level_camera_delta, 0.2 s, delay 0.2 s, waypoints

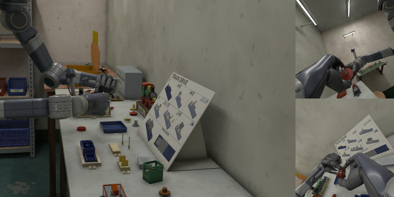R -171 298 1293, -18 17 97, 98 0 18, 21, tips 15 21 125, 15 71 125, 6 43 64, -10 41 57, -21 40 52. L -170 293 1309, -13 47 -87, -9 87 49, 23, tips 16 -20 124, 15 -72 125, 6 -45 66, -10 -42 58, -21 -41 53. Base. Camera 517, 1 22 98, 100 -5 0

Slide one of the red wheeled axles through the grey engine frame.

R500499502499500501485t501512498i501489498m500501499r500501499l500500500 L500499502500500500484t500494499i500505499m500500500r500500499l500500500 B478544499
